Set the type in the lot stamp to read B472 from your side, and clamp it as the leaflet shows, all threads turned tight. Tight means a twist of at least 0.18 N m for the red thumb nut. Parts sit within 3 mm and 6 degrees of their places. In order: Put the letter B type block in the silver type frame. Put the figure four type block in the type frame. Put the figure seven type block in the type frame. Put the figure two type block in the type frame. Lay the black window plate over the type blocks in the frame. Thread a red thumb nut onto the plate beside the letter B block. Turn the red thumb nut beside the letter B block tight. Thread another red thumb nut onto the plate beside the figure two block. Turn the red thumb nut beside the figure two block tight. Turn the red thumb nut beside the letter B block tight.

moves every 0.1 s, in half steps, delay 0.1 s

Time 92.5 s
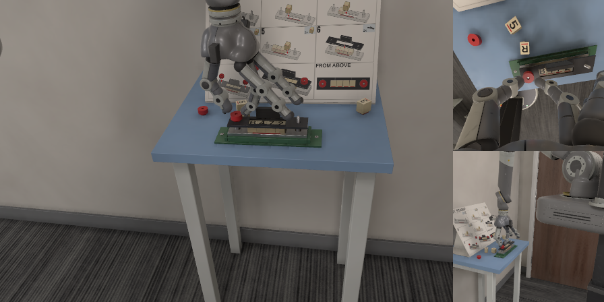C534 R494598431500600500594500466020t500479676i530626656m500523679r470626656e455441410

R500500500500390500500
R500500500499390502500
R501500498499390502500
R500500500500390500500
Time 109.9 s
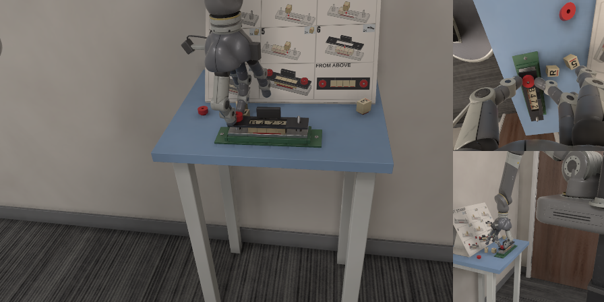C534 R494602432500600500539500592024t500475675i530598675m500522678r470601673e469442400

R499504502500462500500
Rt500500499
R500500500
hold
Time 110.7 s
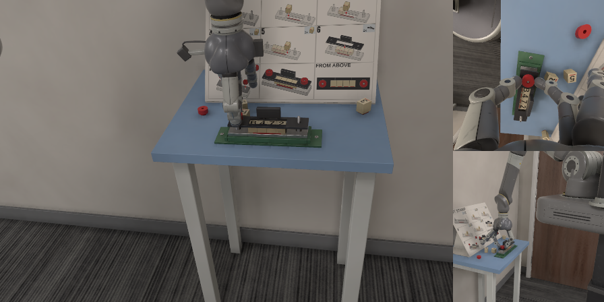C534 R494602432500600500510500599024t500475676i530620661m500522678r470621660e471443398

Rt500513495i500497502m500479491r500497503
R500500500500502500500t500522490i500493506m500465482r500493506
R500500500500508500500t500525489i500492506m500462480
R501498498500526500500t500525489i500492506m500462480r500492506
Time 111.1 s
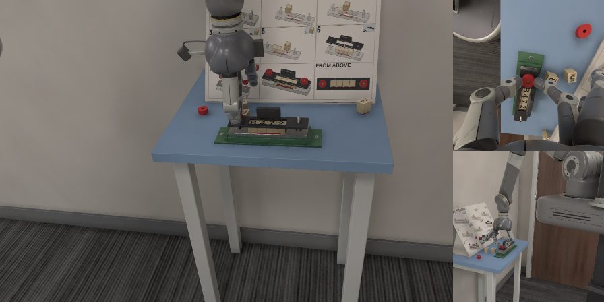C534 R494602432500600500512500599020t500477675i530619662m500520677r470619662e471443398

R501498498500544500500i500492506r500492506
R500498500500546500500i500492505r500492506
R498498499500538500500i500492505r500492505
R499498497500522500500i500492505r500493505
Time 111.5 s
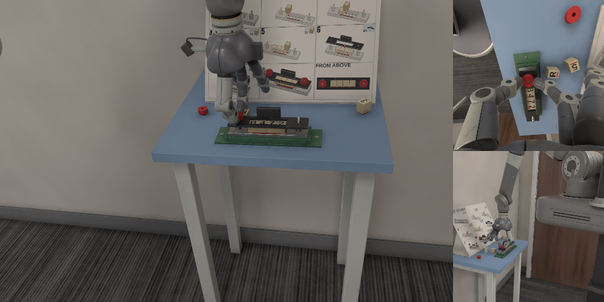C534 R494602432500600500537500593019t500477675i530611668m500519677r470612668e469443400

R501500498i500492505r500494503
Ri500492505r500495503
Ri500494503r500499500
R501500498500504500500r500497501
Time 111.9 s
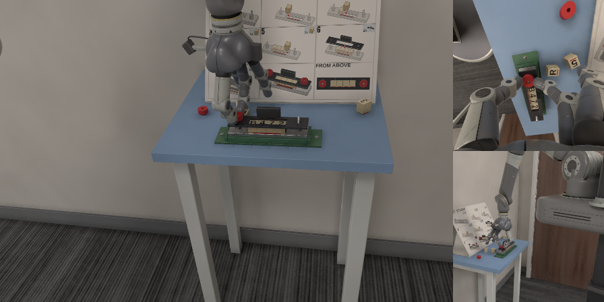C534 R494602432500600500545500589019t500477675i530601674m500519677r470603673e469443400

R501500498500520500500
R501500498500536500500i500497501r500495502
R498500499500528500500r500495502
Rr500495502
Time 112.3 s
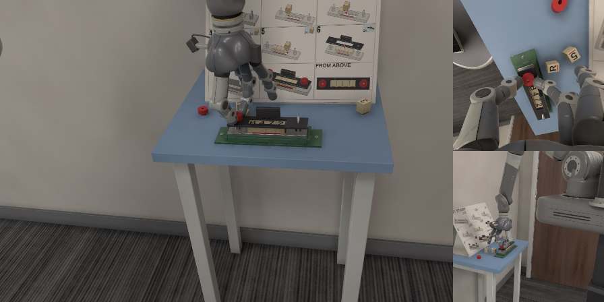C534 R495602432500600500557500582018t500478674i530597675m500519677r470600674e468443401

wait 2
Rt500512495m500480492
Rt500499500m500499500r500501499
Rt500498500m500501500
R497500501t500497500m500502500
Rt500497500m500503500r500501500
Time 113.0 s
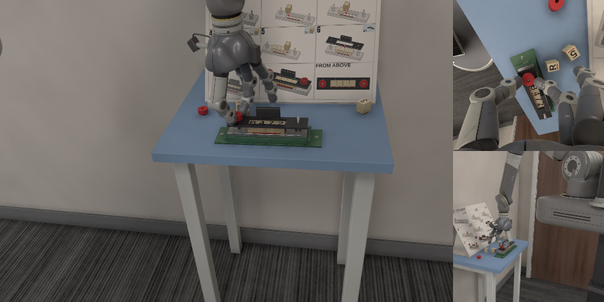C534 R494602431500600500560500580022t500476675i530595676m500521677r470596675e467443401

Rt500497500
Rm500502500
Rt500499500i500505497m500503500r500505498
Rt500498500i500516491m500503500r500515492
Rt500498501i500520488m500503500r500519488
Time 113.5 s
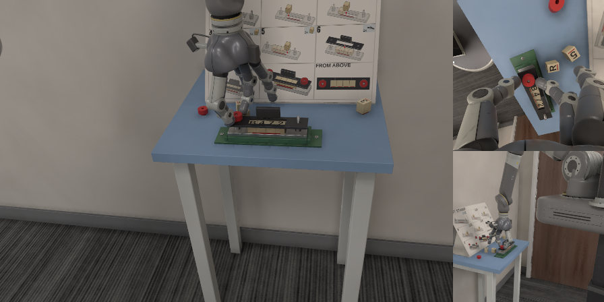C534 R494602432500600500560500580029t500473675i530597675m500525678r470599674e467443401

Rt500498501i500519488r500517488
Rt500498501i500515489r500514490
R500490500500498500500i500509493
R500474500500492500500i500506495r500506495
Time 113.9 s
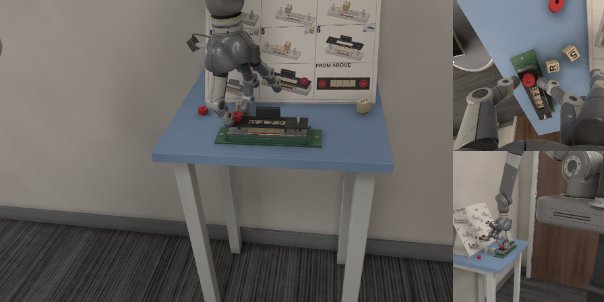C534 R494602432500600500560500580034t500470676i530620661m500527678r470621660e467443401

R496462504500478500500i500504497m500501500
R490460511500460500500
R484468523498444499500r500504496
R475482537498430499500
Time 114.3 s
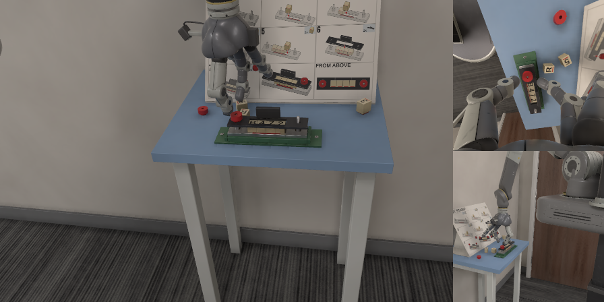C534 R493594433500600501540499592034t500470676i530625657m500528678r470620661e466437398

R469494545499424502500r500505496
R466498546499422502500
R469500545500428500500
R468500542500442500500r500501499
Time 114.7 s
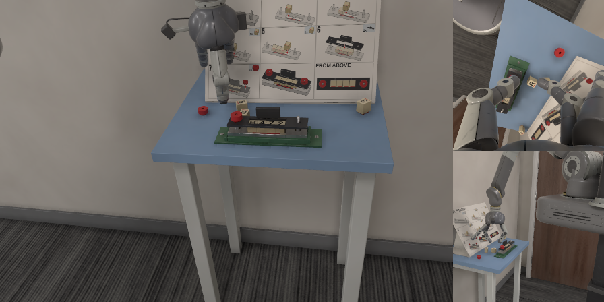C534 R486592443500600500483500599035t500470676i530625657m500528678r470624657e465437399

R465500547500458500500
R457500559500476500500
R453514562500490500500
R458536557
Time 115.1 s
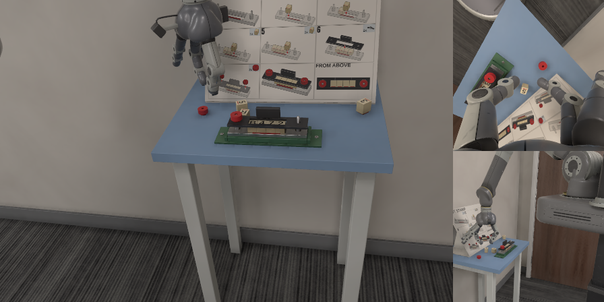C534 R479593453500600500457500590035t500470676i530625657m500528678r470625657e463439403

R471550539
R487548516
R498532504503500499500
R500514500
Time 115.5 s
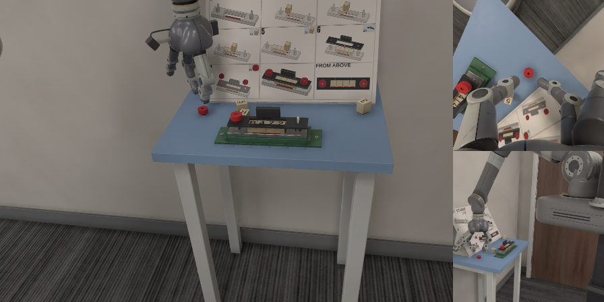C534 R472603461500600499456501590035t500470676i530625657m500528678r470625657e459449412

hold
hold
hold
R500510500500492500500
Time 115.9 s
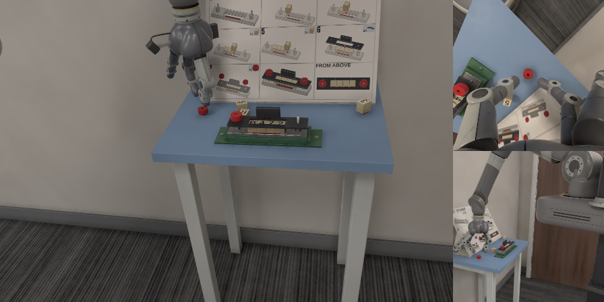C534 R472604461500600500456500590035t500470676i530625657m500528678r470625657e459450412

R500520500500482500500
R501524498500468500500
R500524500500458500500
R500524500500458500500
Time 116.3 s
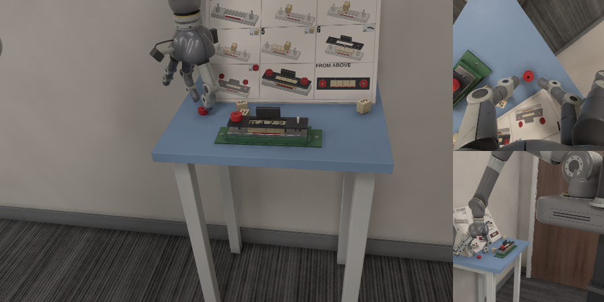C534 R473608461500600500440500580035t500470676i530625657m500528678r470625657e461453412

R500522500500464500500
R500520500500476500500
R501518498500490500500
R500510500
